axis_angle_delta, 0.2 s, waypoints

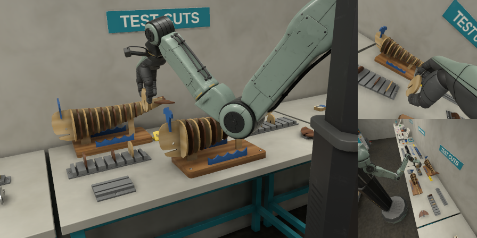R 480 474 1055, 6 4 -100, 94 34 7, 50, tips 21 21 148, 28 98 150, 5 82 148, -16 86 146. Base. Camera -574 341 1307, 95 2 -31, 1 -100 -5

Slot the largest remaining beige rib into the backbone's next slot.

position: 0.8 -5.3 0.3; rotation: -0.90 0.39 -0.20 0.6; gripper: 3.5; thumb: 0.3 2.3 -0.5; index: -0.1 -2.2 -0.3; ring: 0.0 0.0 0.0
base: 0.0 0.0 0.0
